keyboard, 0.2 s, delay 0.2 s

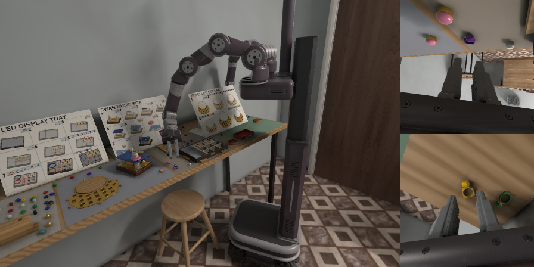R 223 458 1698, -1 100 0, -99 -1 11, 30. L -157 436 861, 12 67 -73, 99 -4 13, 20. Base. Camera 497, -3 36 93, 100 7 0

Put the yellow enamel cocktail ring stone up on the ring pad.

L> d1 f4
